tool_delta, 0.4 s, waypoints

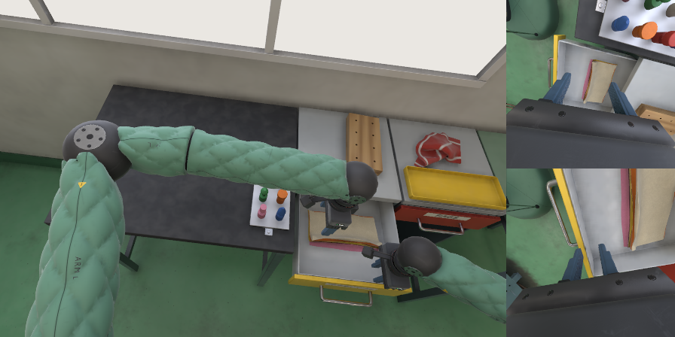R 425 832 156, 1 100 1, 8 -1 100, 30. L 249 706 272, 1 100 0, 9 0 100, 70. Base. Camera 1709, 6 86 51, 100 -7 0

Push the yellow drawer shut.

R537442519501501500500 L577477464501500500540 B500500500
